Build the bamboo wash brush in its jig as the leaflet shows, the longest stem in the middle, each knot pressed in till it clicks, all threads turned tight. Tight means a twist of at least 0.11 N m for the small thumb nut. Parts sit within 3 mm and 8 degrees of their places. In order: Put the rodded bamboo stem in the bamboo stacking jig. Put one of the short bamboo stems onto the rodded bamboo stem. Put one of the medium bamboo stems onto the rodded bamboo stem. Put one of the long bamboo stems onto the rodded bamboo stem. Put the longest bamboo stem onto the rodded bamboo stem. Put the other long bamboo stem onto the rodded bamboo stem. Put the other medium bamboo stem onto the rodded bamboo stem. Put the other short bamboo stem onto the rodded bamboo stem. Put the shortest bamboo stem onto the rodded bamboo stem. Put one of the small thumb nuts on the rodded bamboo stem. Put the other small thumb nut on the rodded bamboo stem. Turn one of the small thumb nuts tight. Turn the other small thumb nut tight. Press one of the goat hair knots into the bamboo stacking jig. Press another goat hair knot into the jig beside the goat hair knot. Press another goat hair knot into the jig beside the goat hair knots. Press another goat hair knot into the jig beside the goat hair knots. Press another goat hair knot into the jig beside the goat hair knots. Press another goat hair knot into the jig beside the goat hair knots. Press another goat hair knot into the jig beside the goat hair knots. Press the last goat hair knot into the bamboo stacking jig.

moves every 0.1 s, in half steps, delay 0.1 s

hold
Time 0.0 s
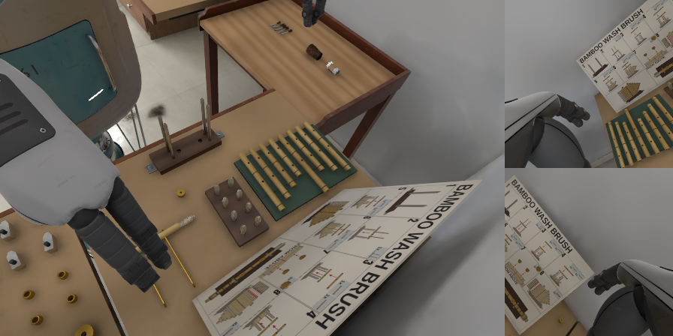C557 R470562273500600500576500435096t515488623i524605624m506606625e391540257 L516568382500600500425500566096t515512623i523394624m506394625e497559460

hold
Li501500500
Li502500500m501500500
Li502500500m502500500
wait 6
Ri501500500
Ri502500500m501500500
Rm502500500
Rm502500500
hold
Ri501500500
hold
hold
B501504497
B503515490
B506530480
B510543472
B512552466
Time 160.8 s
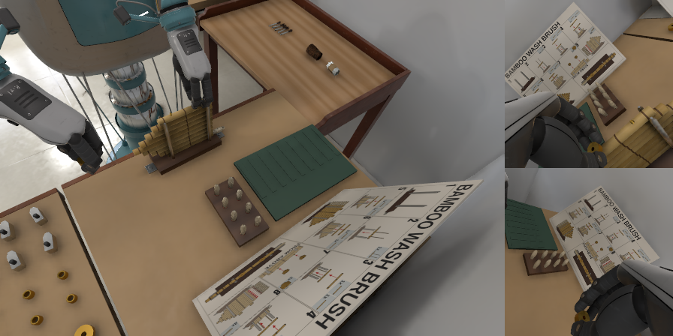C557 R440594309500600500592500461010t515532624i524556626m506558626e345551314 L474610361500600500456500590011t516467624i524442625m507440625e528546420

L501502502501612502500t499491497m499505498e541452572
L501502502501598502500
L501500502501584502500
L501500502501578502500
L502500499501566502500
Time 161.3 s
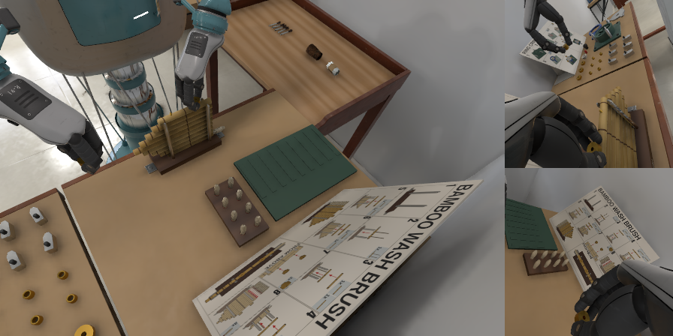C557 R440594309500600500592500461010t515532624i524556626m506558626e345551314 L474610361501600500545499589010t516466624i523442625m506440625e533532430

L505500496500556500500
L502500496500552500500e501526494
L499500498500554500500
L501502502500566500500
L500500500500582500500
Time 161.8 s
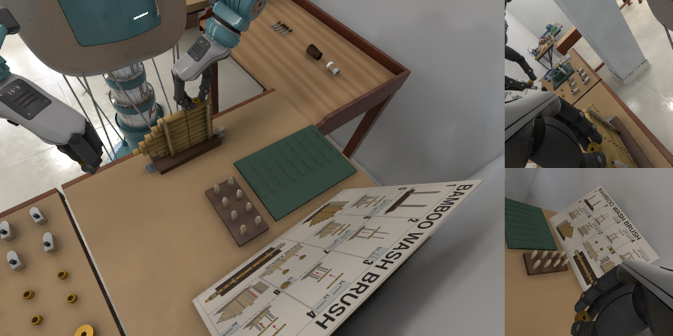C557 R440594309500600500592500461010t515532624i524556626m506558626e345551314 L475610361501600500584499554010t516466624i523442625m506440625e532537427

L499500498501596502500e472544449
L499500498500606500500
L499500498500612500500
L499500498502612499500t498492498e433510418
L499500498500614497500
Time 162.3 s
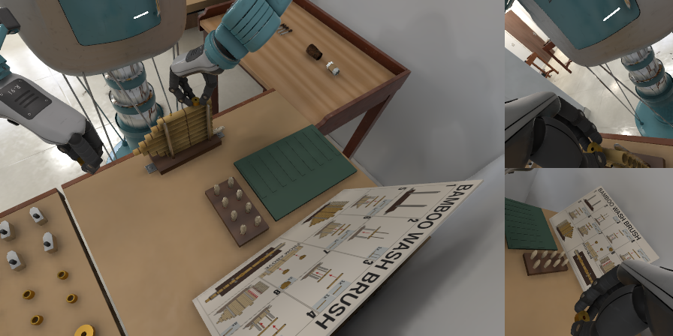C557 R440594309500600500592500461010t515532624i524556626m506558626e345551314 L475610361499600500594501465010t516466624i523442625m506440625e521546410

L499500498499614498500e425494426
L499502498500614497500
L499500498499614496500e434486449
L499500498499596496500
L500500500500554497500
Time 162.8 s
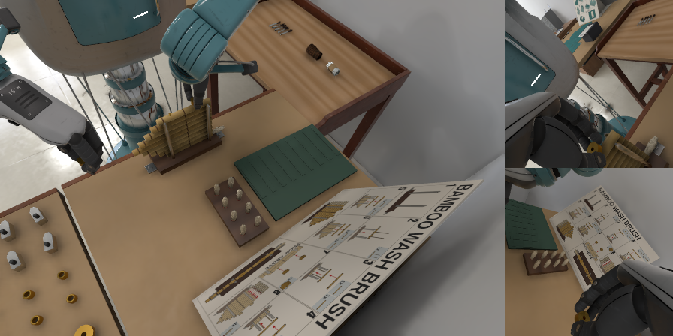C557 R440594309500600500592500461010t515532624i524556626m506558626e345551314 L474610361499600500519500402010t515467624i523443625m506441625e504544395

hold
hold
hold
Lt499495498i500502499m500503499
Lt500499500i500501500m500501500
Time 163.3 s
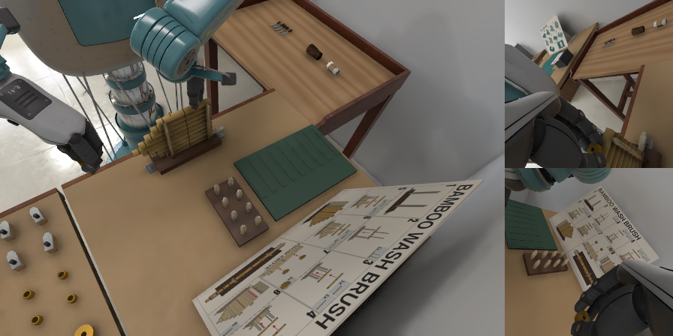C557 R440594309500600500592500461010t515532624i524556626m506558626e345551314 L474610361500600500504500400010t515467624i523443625m506441625e503544394

Lt500501500i500499500m500499500
Lt500501500i500498500m500498500
Lt500502500i500497500m500498500
Lm500498500
hold
Lt500499500
L502500499499484498500t500499500i500498500
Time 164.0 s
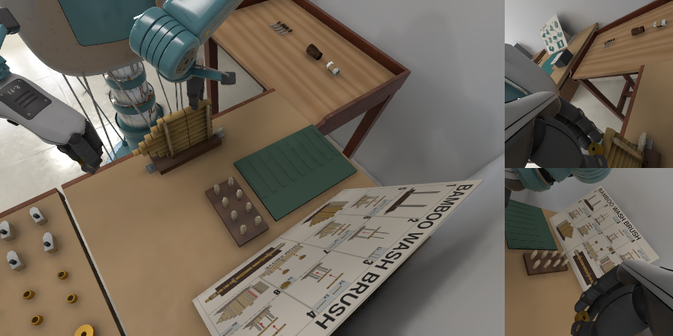C557 R440594309500600500592500461010t515532624i524556626m506558626e345551314 L474610361500600500504500400016t515470624i524439625m506437625e503544394

L502500499499442498500t501500500i500497500e526504518
L501500502498404501500t500501500m500499500
L501500502498388501500e564506549
L501500502498386501500
L500498500500386503500e573500570
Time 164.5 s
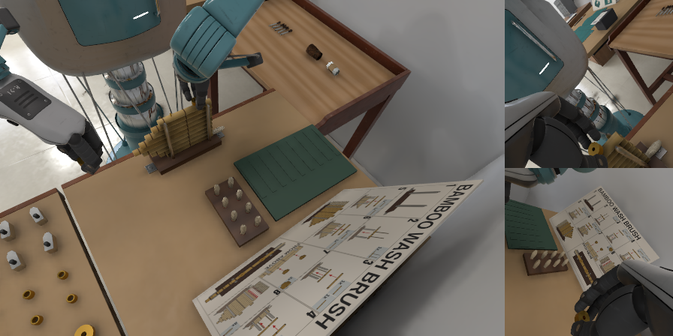C557 R440594309500600500592500461010t515532624i524556626m506558626e345551314 L474610361501600499568499426019t515470624i524436625m506436625e516545404

L500500500500386503500
L501500502498386501500e566486585
L501498502498390501500
L502500499498396501500m500501500e542464569
L500500500498404501500e524440545
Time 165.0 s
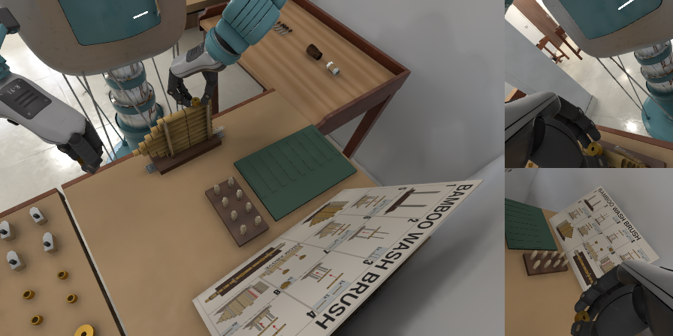C557 R440594309500600500592500461010t515532624i524556626m506558626e345551314 L475610361501600500598499520019t515470624i524436625m506436625e530541424

L498498501498422501500
L498498501497440502500e496436505
L498500501500448503500e493444500
L500500503501450502500e500482507
L498500504501444502500e516534521
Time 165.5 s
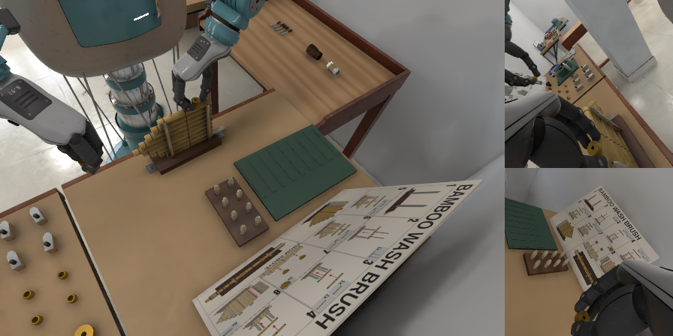C557 R440594309500600500592500461010t515532624i524556626m506558626e345551314 L475610361501600500567500574019t515470624i524436625m506436625e531527427

L497502502500432500500e519586526
L502500496499422498500e513592518
L504500495497408500500
L500500497497396500500
L500498497497388500500e460544430
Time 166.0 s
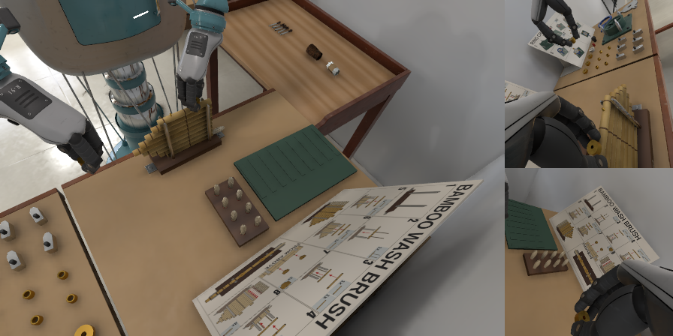C557 R440594309500600500592500461010t515532624i524556626m506558626e345551314 L474610361500600500503500600019t515470624i524437625m506436625e532547427

L499498498499386498500m500501500e443530410
L499500498499386498500t500496500i500505500m500505500e432528409
L499502498502386499500m500505500e426524415
L498502501502416499500t500496500i500505500m500505500
L498500501500462497500t500499500i500501500m500501500
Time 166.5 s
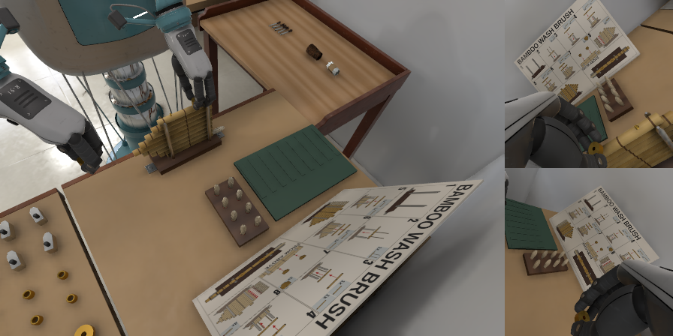C557 R440594309500600500592500461010t515532624i524556626m506558626e345551314 L474610361499600499416500555013t515468624i524441626m506440626e517554407

L500500503500520497500t501495498i500501499m500503498
L501502502502572499500t502491497i499503498m500505497e543466538
L501502502502602499500t502490497i499504498
L501500502502612499500e566456581
L501500502503616500500t499491498
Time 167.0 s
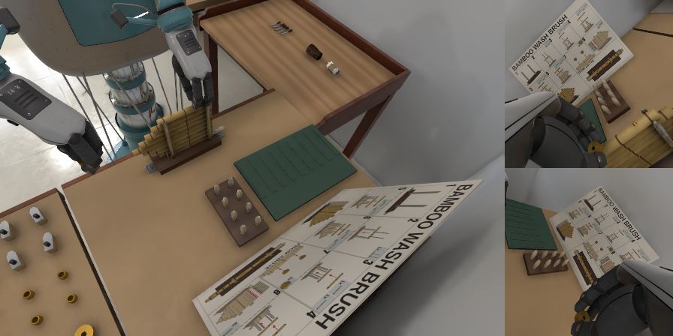C557 R440594309500600500592500461010t515532624i524556626m506558626e345551314 L474610361500600500449501586010t517466624i524441625m506441625e527547418

L501500502503616500500e546454578
L501500502501604502500i499505499
L501500502500590503500e512448529
L501500502500580503500
L501500502501570502500
